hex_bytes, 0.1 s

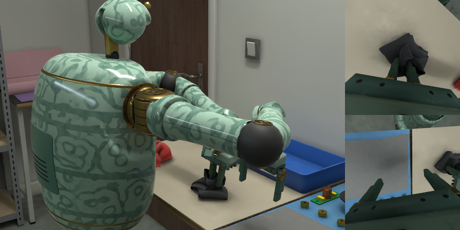R 228 559 1193, -6 98 17, -66 -16 74, 110. L 128 645 1420, -11 98 13, -70 -18 69, 20. Base. Camera 1491, -1 28 96, 100 2 0

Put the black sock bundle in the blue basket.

8008008008008008000018027E07FF800800800D13800800800
